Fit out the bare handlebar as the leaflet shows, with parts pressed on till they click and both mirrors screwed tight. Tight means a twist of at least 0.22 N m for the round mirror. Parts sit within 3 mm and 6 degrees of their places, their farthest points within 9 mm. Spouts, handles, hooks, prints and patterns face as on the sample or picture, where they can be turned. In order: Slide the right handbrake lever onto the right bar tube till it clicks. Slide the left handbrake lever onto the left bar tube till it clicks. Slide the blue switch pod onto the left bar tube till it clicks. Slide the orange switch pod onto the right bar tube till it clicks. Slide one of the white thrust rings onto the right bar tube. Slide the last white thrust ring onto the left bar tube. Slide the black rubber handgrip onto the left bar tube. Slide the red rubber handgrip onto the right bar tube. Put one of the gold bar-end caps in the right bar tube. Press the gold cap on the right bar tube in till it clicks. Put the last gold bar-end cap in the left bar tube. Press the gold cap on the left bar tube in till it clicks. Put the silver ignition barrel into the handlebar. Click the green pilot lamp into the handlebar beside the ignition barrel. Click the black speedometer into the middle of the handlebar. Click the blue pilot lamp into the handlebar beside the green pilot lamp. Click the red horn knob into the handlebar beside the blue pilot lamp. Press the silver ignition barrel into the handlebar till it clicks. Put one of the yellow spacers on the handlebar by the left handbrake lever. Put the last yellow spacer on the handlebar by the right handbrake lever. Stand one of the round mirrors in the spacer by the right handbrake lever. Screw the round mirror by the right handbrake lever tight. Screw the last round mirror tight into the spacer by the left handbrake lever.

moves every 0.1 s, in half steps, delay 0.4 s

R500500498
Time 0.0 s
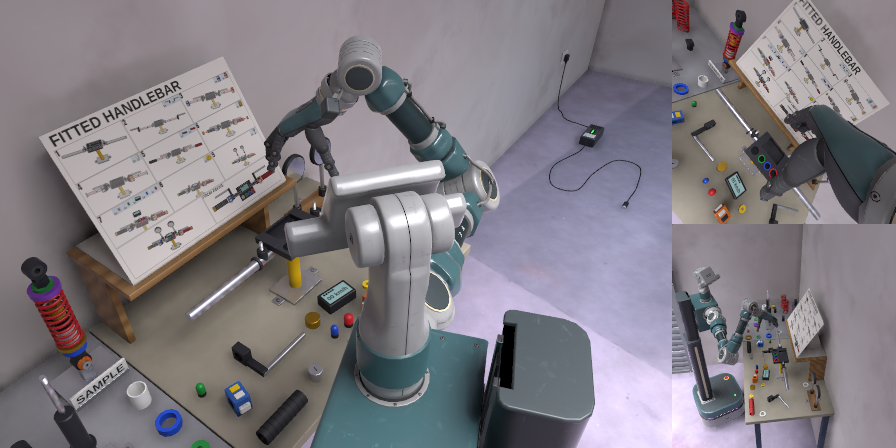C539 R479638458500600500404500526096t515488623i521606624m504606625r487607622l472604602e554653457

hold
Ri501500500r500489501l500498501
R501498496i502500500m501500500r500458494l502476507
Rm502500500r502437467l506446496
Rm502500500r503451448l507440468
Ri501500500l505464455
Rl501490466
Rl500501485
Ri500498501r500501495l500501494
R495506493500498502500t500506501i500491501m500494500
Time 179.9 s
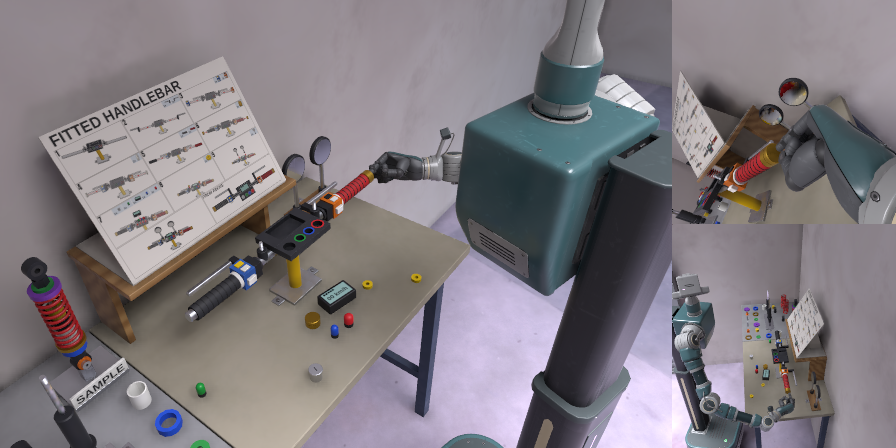C539 R516699546424500435435500576000t521544580i517552626m507543574r490541566l478539559e612674495

hold
Rt500500508i499508502m499500504
R500498498t498492529i500527504m499504521
Rt496467542i501546502m498525542
Rt495449532i504544499m500549542
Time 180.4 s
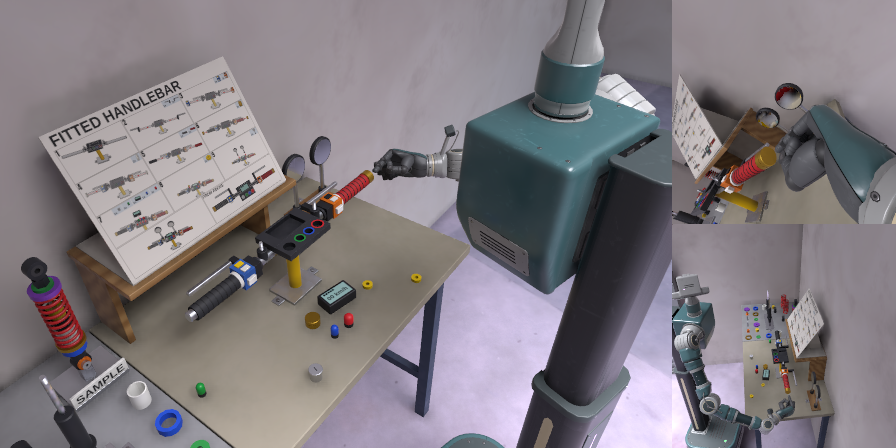C539 R518699548423501436436500577000t521544580i517548625m507543574r490541566l478539559e613674496

Rt497456513i506529496m500556525l501500500
Rt499474500i505516496m502535507
Rm501517500
Rt500496499m501506500
Rt500503501i501500500m500499500
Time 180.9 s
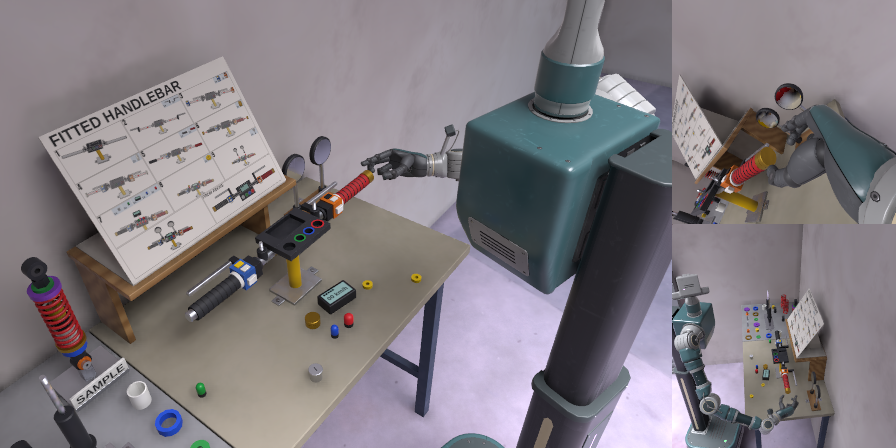C539 R518699548423501436436500577080t516498625i521597627m505589625r490541566l478539559e613673496

R505500493500500498500t499509501i500493501m500491500
R512502488503500494500t500511501i500488501m500488500e526494501
R531506475510500488500t500512500m500487500e556492494
R550510462516502481500t500510499i500495498m500488500e582488485
R569514448523502474500t500511500i500494499m500488500e608478475
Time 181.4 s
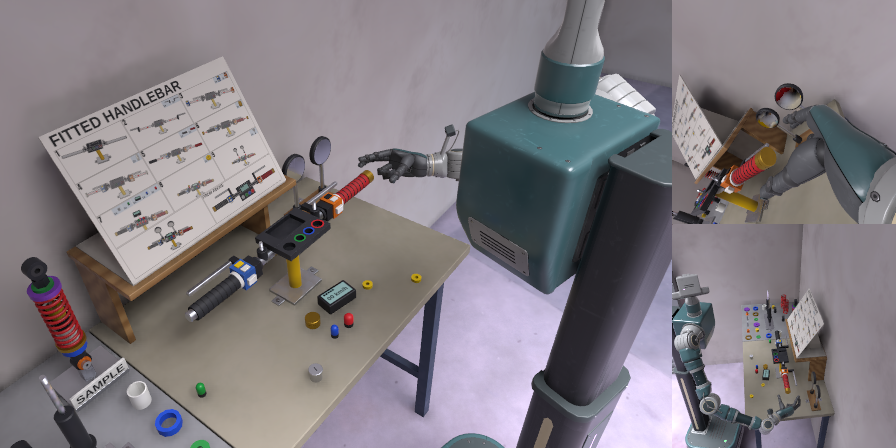C539 R519699548423501436436500577093t515493624i524601626m506601625r490541566l479539559e614673496

R583518436528500469500t500513500i500490499m500488500e625460474
R590520429529500465500t500506500i500489500m500495500
R593522428529500463500t500503500i500495500m500496500
R584520432528500467500t500503500i500495500
R570516440525500472500i500499500m500498500
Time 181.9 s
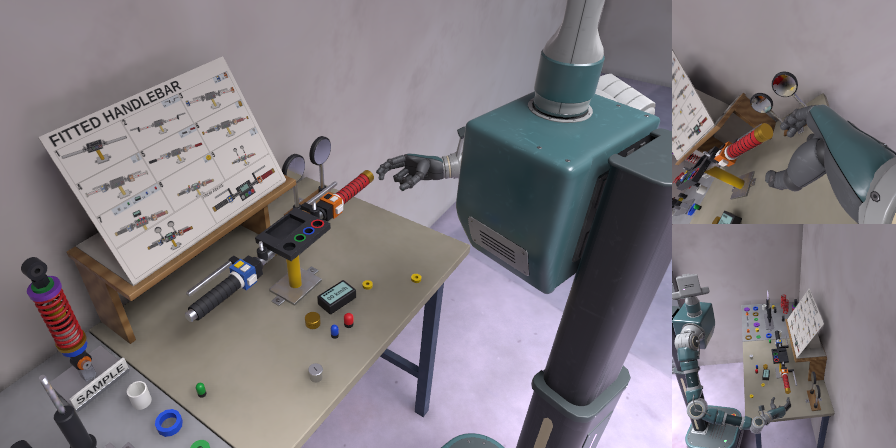C539 R532703538425525438436500577057t515511624i523586625m506581625r490541566l479539559e637668491

R551512454518500479500t501513498i500494499m500493498r500500498l500500498
R534508470511500486500t500502500i500499500m500499500r500499500l501500500
R517504483505500493500t500498500i500499500r500500501l500500501
Rm500503501r500500501l500500501
hold
